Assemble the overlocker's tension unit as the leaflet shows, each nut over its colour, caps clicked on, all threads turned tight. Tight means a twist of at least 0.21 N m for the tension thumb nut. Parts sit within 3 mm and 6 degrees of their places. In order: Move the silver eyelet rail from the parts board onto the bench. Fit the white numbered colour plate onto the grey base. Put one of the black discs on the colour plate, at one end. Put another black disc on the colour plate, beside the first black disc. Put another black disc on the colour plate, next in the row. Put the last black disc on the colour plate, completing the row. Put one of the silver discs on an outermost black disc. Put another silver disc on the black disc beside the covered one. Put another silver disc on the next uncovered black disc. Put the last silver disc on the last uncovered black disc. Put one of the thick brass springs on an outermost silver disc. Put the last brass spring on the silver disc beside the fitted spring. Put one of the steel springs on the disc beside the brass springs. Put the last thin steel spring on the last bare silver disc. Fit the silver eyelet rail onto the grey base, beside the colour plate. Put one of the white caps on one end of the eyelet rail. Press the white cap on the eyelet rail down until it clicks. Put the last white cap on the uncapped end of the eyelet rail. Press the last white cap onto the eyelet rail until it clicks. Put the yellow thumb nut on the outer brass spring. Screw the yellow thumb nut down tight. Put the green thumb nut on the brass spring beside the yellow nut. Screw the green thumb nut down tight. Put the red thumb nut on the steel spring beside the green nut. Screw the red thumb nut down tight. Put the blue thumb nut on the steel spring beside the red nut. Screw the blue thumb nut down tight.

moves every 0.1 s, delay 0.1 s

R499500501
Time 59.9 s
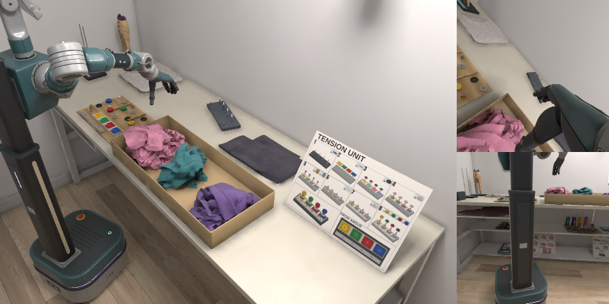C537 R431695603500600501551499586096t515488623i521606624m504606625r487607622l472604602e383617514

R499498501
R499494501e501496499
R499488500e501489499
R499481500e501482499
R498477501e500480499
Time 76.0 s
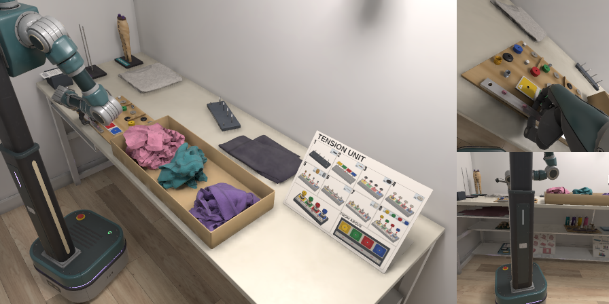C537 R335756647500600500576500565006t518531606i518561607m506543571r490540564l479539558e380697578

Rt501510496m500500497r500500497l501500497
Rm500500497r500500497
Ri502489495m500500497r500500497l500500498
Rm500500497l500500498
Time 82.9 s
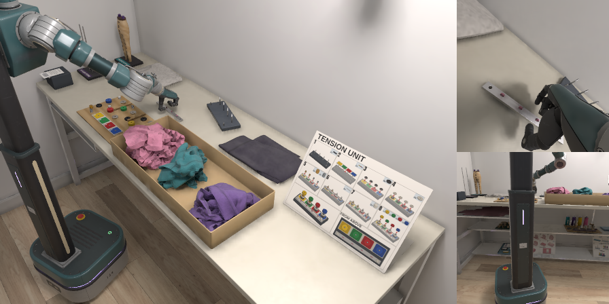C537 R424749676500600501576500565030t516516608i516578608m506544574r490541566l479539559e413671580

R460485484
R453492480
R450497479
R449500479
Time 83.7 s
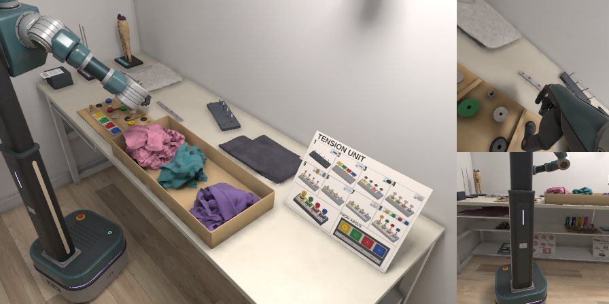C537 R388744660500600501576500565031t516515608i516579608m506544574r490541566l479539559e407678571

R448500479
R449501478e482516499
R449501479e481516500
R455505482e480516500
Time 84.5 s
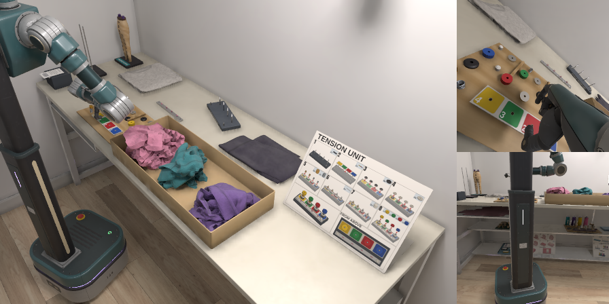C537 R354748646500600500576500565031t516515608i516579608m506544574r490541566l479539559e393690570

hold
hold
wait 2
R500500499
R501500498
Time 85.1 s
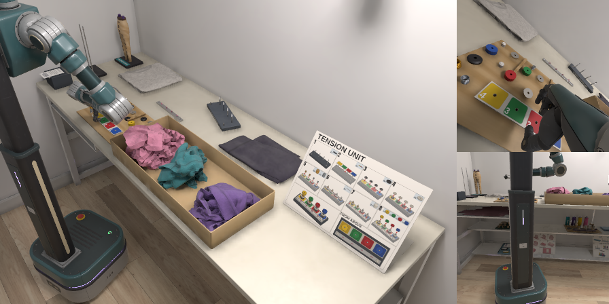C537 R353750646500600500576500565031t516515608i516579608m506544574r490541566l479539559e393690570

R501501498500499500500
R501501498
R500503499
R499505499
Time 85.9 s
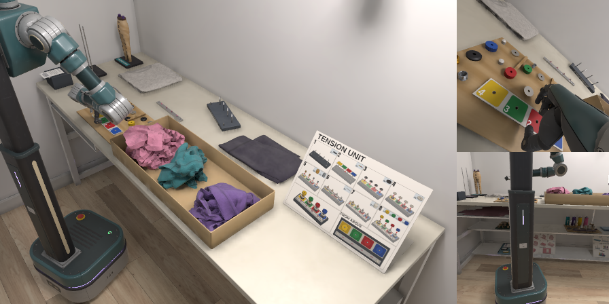C537 R354752645500600500575500566031t516515608i516579608m506544574r490541566l479539559e393690569

R499505499
R499506499
R499506500
R499506500
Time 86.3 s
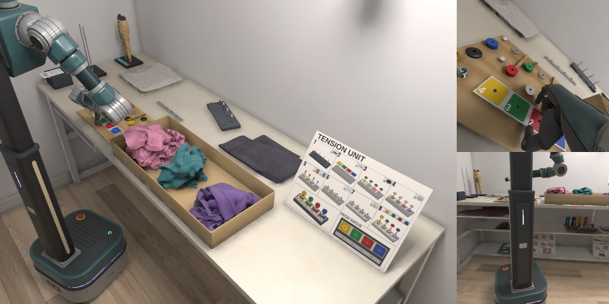C537 R354755645500600500575500566031t516515608i516579608m506544574r490541566l479539559e392691568

R498505500
R499505500
R499505500
R499499500
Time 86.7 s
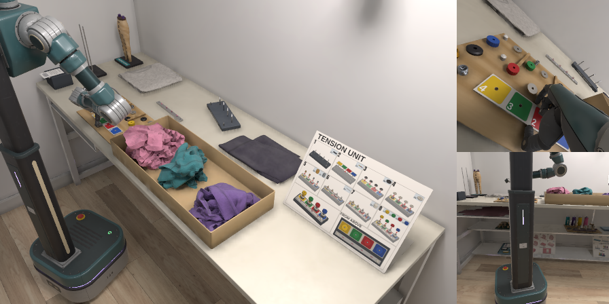C537 R354757645500600500575500566031t516515607i516578607m506544574r490541566l479539559e392691569

R499499499i500500501
hold
hold
hold
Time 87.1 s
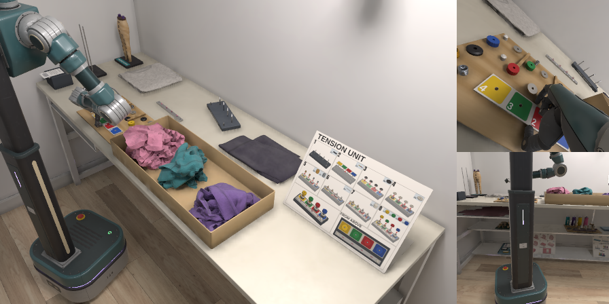C537 R354756645500600500575500566029t516516607i516577608m506544574r490541566l479539559e391691568

hold
Rt500503499i500497500
Rt500501500i500499500
R499501500t500504500i501496499m500500499r500500498l500500499
Rt500506498i501493498m500500497r500500497l500500497
Rt500505499i500495499
Ri500496499m500500497r500500497
Rm500500497r500500497l500501498
hold
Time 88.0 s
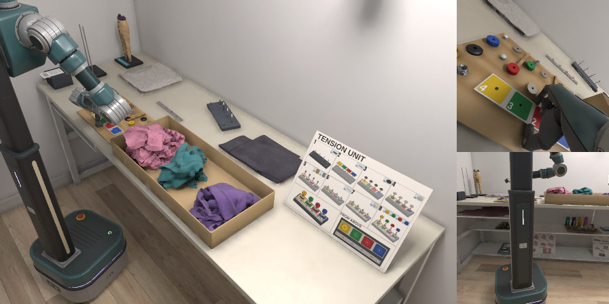C537 R354756645500600500575500566027t516518607i516576607m506544570r490541562l479539556e391691568

R499499500
hold
R499498500
hold
Rt501505498i501495499
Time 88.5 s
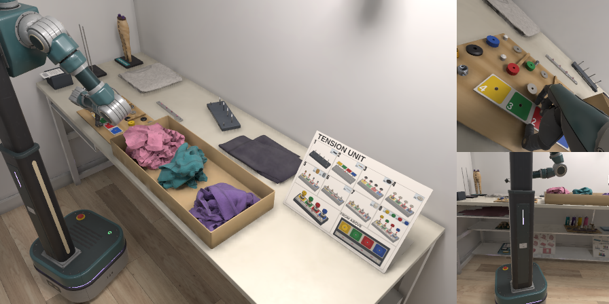C537 R354756645500600500575500566027t516518607i516575607m506544569r490541561l479540555e392691568

hold
Rt501506498i501494498m500500498r500501498l500501499
hold
Rt500507499i501492498m500500497l500501498
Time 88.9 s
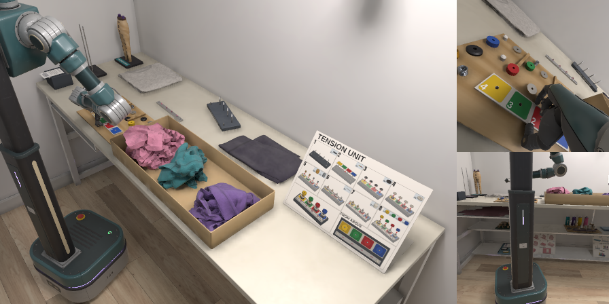C537 R354756645500600500575500566026t517519607i516576608m506544567r490541560l478541554e392691568

R499498499t499508498i501491497m500501498r499501498
R499489499
R499478500t500509497i501490497m500501498r500501498l500500498
R499465501
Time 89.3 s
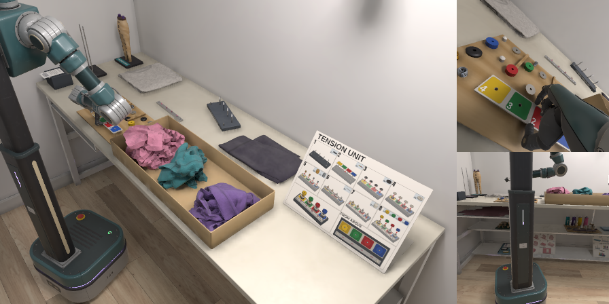C537 R354752645500600500575500566027t517518607i516576608m506545565r490542558l478541553e392690568

R499455500e509494504
R499448500e510493507
R499447500m500500499r499501499l500501499e508494509
R502450500500501499500e506496509
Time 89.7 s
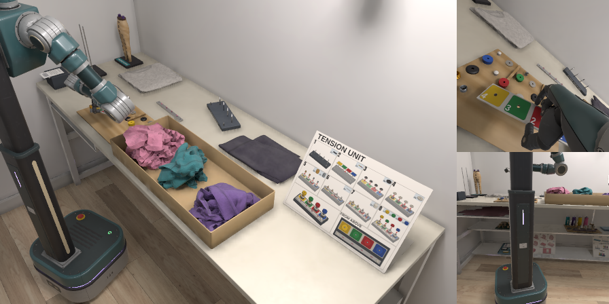C537 R355732645500600500575500566027t517519607i516576608m506545563r490543557l478541551e396688570

R507457499500503499500e507495508
R519467498499504500500
R532477496499504500500
R545487495500504500500
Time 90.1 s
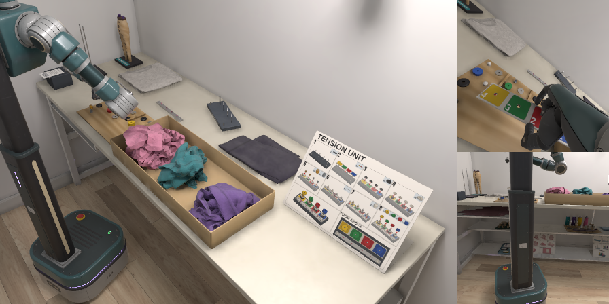C537 R362718644500600500578500562027t517519607i516576608m506545563r489543556l478542551e401684570

R551494494500504499500
R554498494500504499500e529464471
R554499494500504500500e527461471
R555499494500505500500e523461473
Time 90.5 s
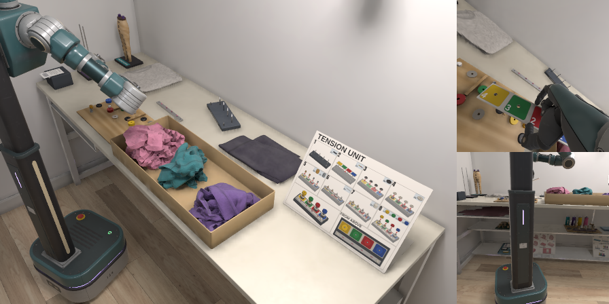C537 R384716642500600500581500558027t517519607i516576608m506545563r489543556l478542551e412670559

R554499494500505499500e518463475
R554498494500505499500
R554496494500504500500t499509498
R554493494500504500500
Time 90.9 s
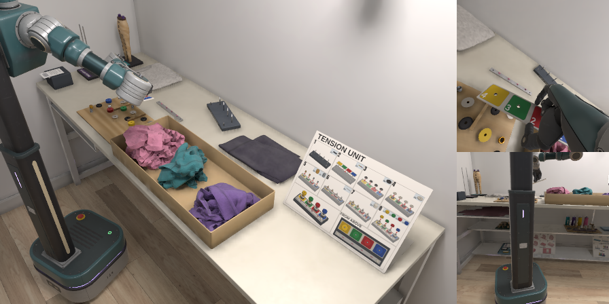C537 R407716639500600499585501552027t517519607i516576608m506545563r489543556l478542551e418656550

R554490494500505499500
R553489494500505499500
R553488494500504500500
R553486494500504500500
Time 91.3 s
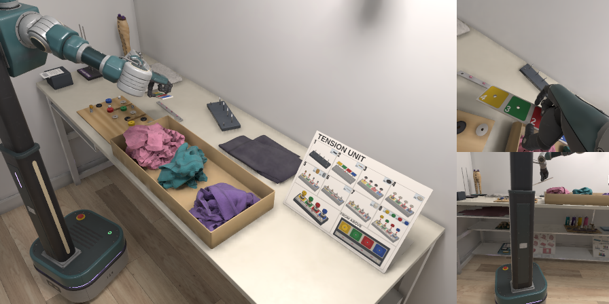C537 R430712637500600498588501547027t516518607i516575608m506545563r489543556l478542551e421645545

R553486494500505499500
R553486494500505499500
R553486494500504499500
R553486494500504499500
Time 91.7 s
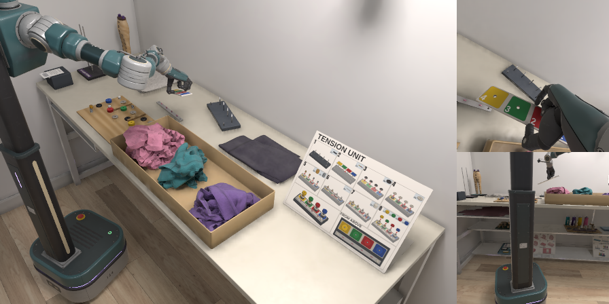C537 R452707635500600498591501541027t516518607i516575608m506545563r489543556l478542551e422639543

R552488494500505499500
R550492495500505500500
R545498495500504500500
R534510496500503499500e502508511
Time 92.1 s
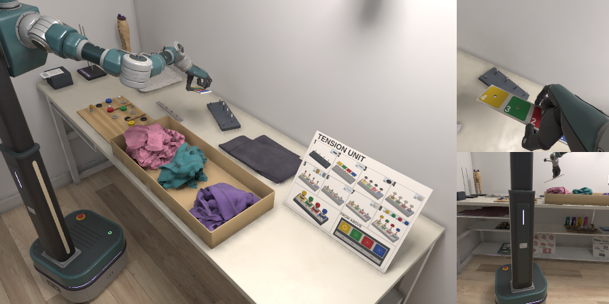C537 R473704633499600498593501536027t516518607i516575608m506545563r489543556l478542551e423640546

R522521497500503499500
R509535498
R502544499500501499500
R498545499
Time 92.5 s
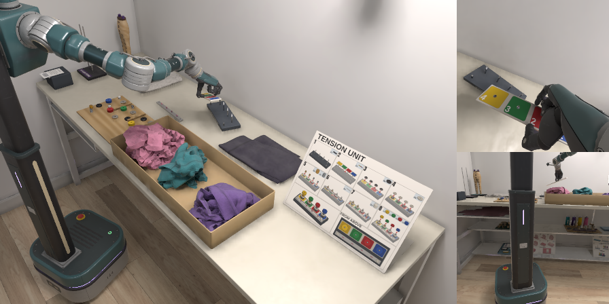C537 R480717632500600498594501533027t516518607i516575608m506545563r489543556l478542551e423646550

R498539500
R497528499
R498518499
hold
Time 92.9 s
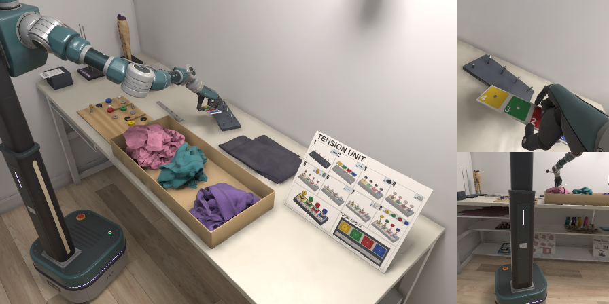C537 R480730632500600498594501533027t516518607i516575608m506545563r489543556l478542551e421653553

R498502500
R498499500
hold
B501500500
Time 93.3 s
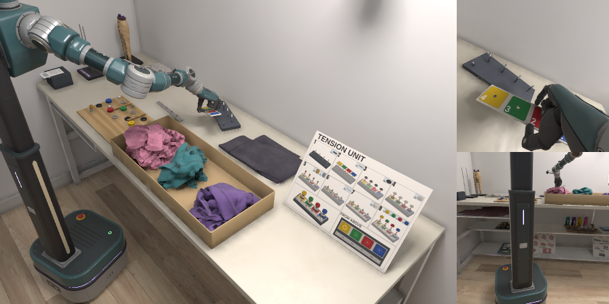C537 R480731632500600498594501533027t516518607i516575608m506545563r489543556l478542551e421653553

B507499501
B518498503
B531496505
B541495506
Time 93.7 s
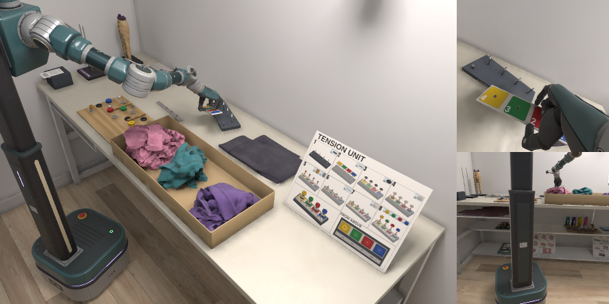C537 R483730637501600498594500533027t516518607i516575608m506545563r489543556l478542551e425653559

B547494507
B548494507
B544495507
B537496505
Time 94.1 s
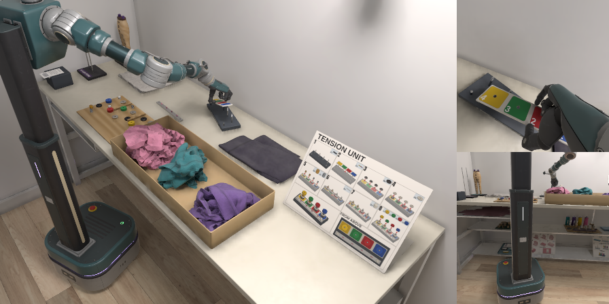C537 R494731657500600498594501535027t515518607i516575608m506545563r489543556l478542551e437653577

B527497504
B515498502
hold
hold
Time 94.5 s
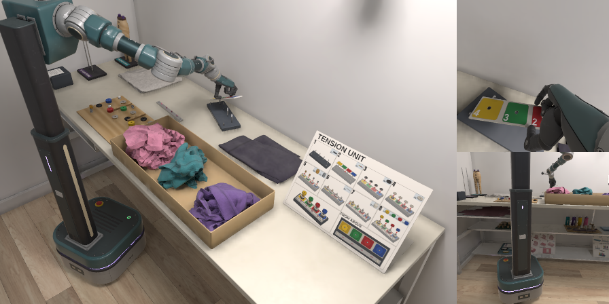C537 R498731664500600498593501537028t513517607i516575608m506545563r489543556l478542551e442653583

hold
hold
hold
Rt504511497
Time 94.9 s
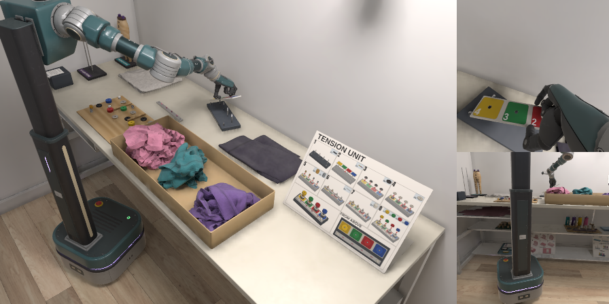C537 R498730664500600498593501536028t513517608i516575608m506545563r489543556l478542551e442653584

hold
hold
R498505498
R498510498
R499509498
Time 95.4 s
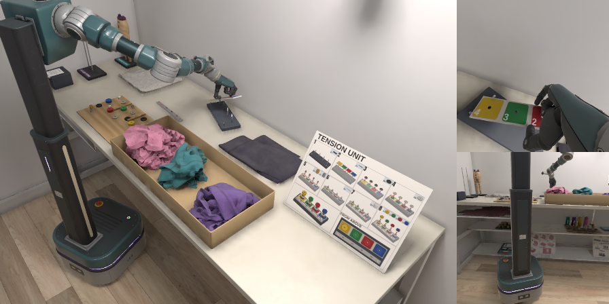C537 R498732663500600498593501537028t514517607i516575608m506545563r489543556l478542551e441654584

R499502499
Rt500504499i500497500
Rt499493502i499502503m500499511r501497510l501497509
Rt499496502
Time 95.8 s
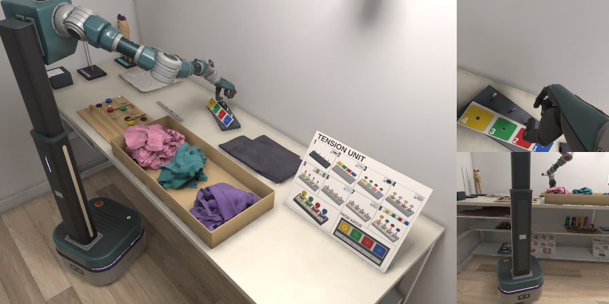C537 R498734663500600498593501536011t517529605i518565605m506545563r489543556l478542551e441654584

Rt500497502
Rt500499500i500503500m500500503r500500502
R496500499501499498500t499494500i499508500
R492500498503498494500t498490502i498512502
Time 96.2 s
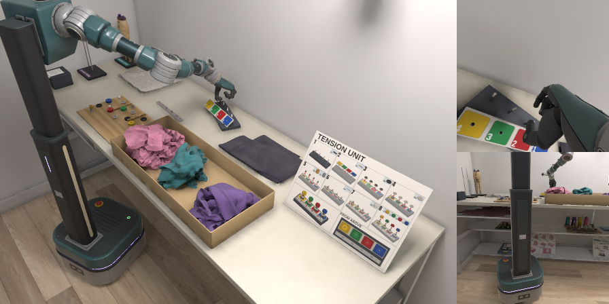C537 R498734663500600498593500536018t517524607i517569608m506544574r490540566l478539559e441654584

R488501497504498492500t498490503i498510503
R485501496505497490500t499494502i499505502
R485503496505497490500
R486504497505496489500
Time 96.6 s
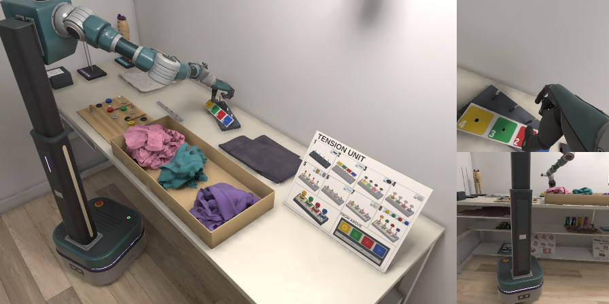C537 R494734662512599504591487539033t515514609i515580610m506544574r490541566l478539559e439654578

R487506497506496489500
R488508497506496490500
R489510497506497490500
R490510498506497490500
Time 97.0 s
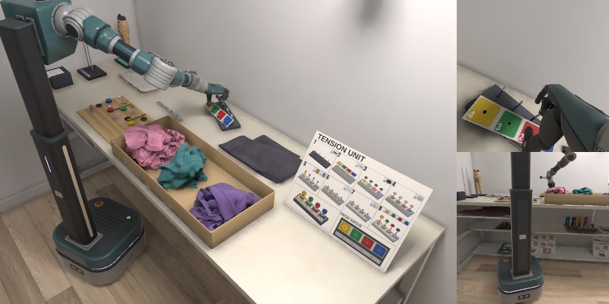C537 R490737662526596513586471542034t515513609i515580610m506544574r490541566l478539559e436658574

R491511498506497490500
R493511497506497489500
R493512498507496489500
R493512498507496490500
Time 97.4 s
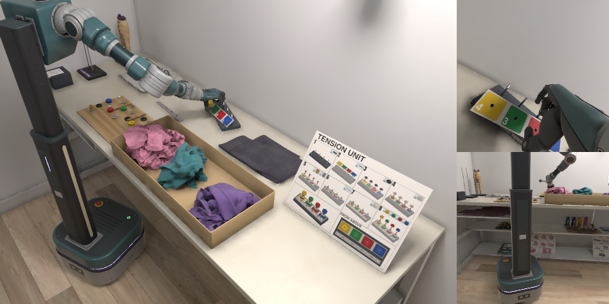C537 R487742661539590522579455543034t515513609i515580610m506544574r490541566l478539559e430666571

R494510498506497492500
R495508498504498493500
R497504499503499495500
hold
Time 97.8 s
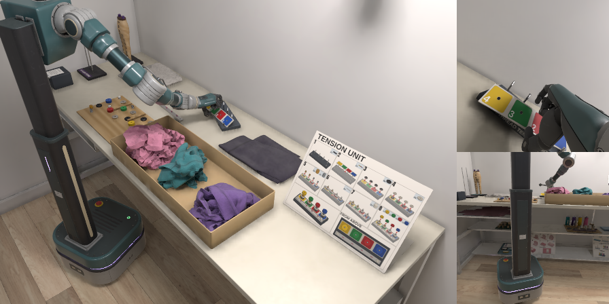C537 R486746661547583530572444542034t515513609i515580610m506544574r490541566l478539559e426671571

hold
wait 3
R498498500
hold
hold
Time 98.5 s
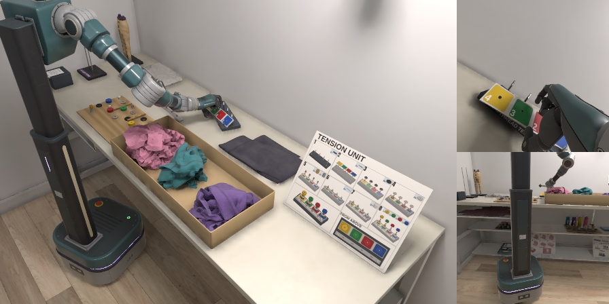C537 R485746661548582531571443542034t515513609i515580610m506544574r490541566l478539559e426671571

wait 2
R500501500
R500502500500499499500
R500503500
R500503500500499499500
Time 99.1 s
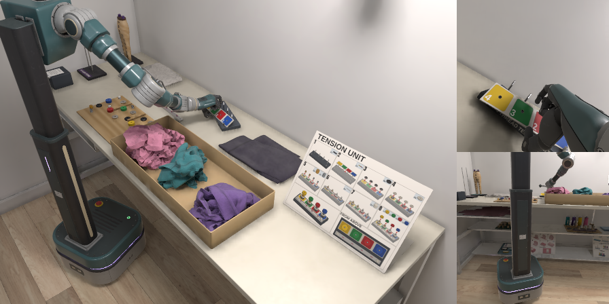C537 R486746661548582531570443542034t515513609i515580610m506544574r490541566l478539559e425672571

R501503501
R501503502500500499500
R501503502
R501504501
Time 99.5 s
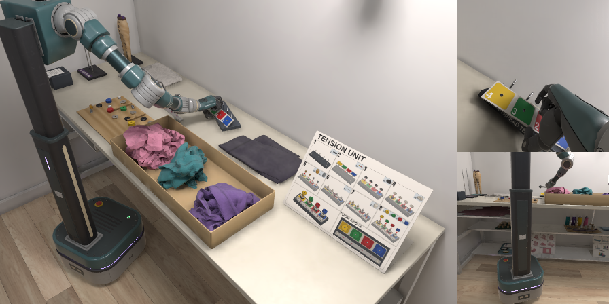C537 R487748662549582531570442542034t515513609i515580610m506544574r490541566l478539559e424674573

R502504501
R502504501
R502503501
R501503502
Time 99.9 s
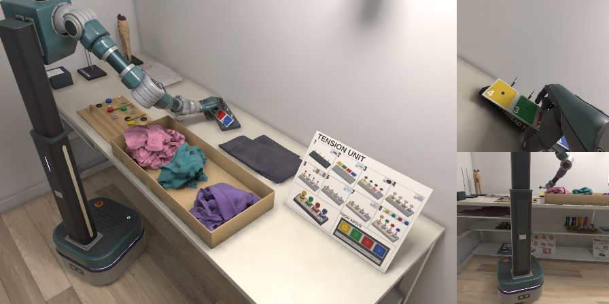C537 R488750662549582531570442542034t515513609i515580610m506544574r490541566l478539559e424675574

Re502500504
hold
hold
Rt500501500i500499499
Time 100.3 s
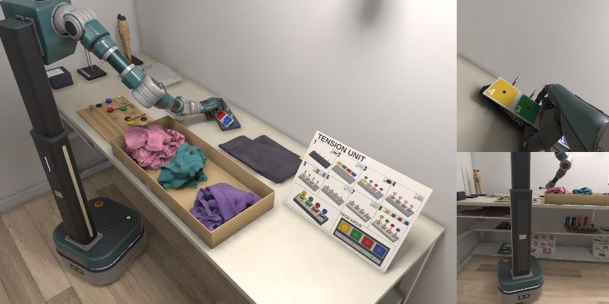C537 R488751663549582531570442542034t515513609i515580610m506544574r490541566l478539559e424675575

Ri501495497
hold
Ri501496498
Rt500503499i500501501
Rt500505499i500499501m500500498r500500498l501500498
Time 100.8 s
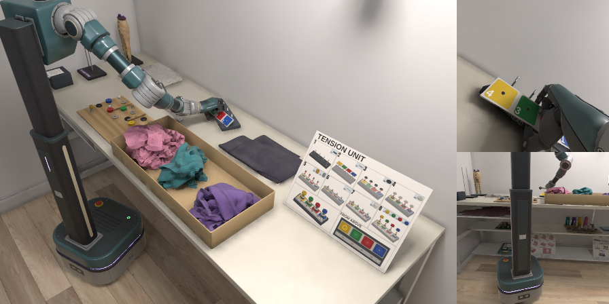C537 R488751663549582531570442542031t515513609i516576608m506544574r490541566l478539559e424675575

Rm500500497r500500497
Rt501507497i501497498m500500497l501500497
Rm500500497r500500497
Ri500497498l500501498
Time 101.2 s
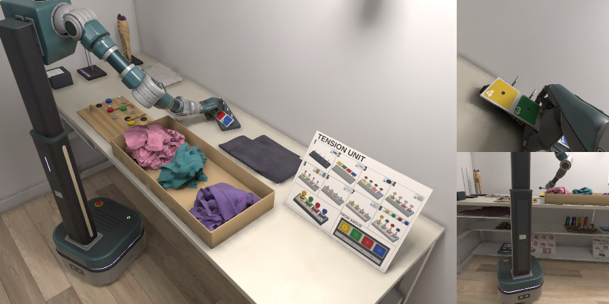C537 R488751662549582531570442543029t516516608i517575607m506544571r490540563l479539557e424675575

Rt500506498m500500498r500501498
Ri500496499m500500498l500501499
Rt500506498i501495499m500500497r499501498l500501498
Rt500507498r499501498
R500498500t500508498i501494499m500501498r500501498l500501498
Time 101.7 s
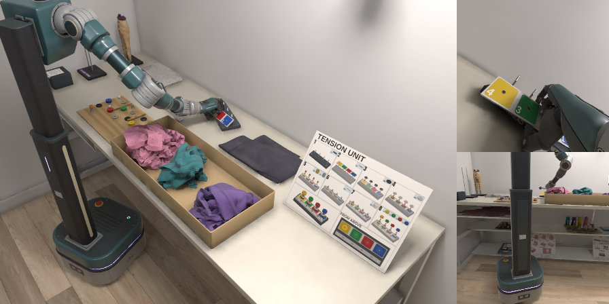C537 R488751662549582531570442543028t517517607i516575607m506544567r490541560l479541554e424675575

R499497500
Rt500509498i501493498m500501498r500501498l500500498
R499496500
R499495500
